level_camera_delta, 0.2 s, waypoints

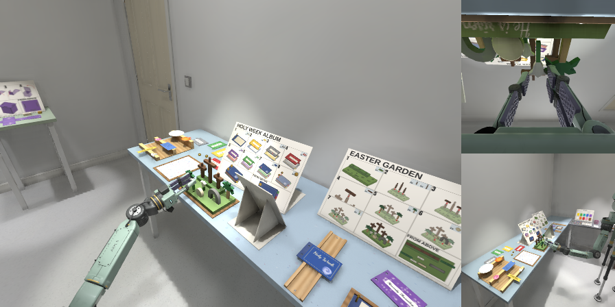R -168 553 795, 71 -22 67, -68 1 73, 32. Base. Camera 1439, 1 46 89, 100 -2 0

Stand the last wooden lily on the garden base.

R500503500499500501468
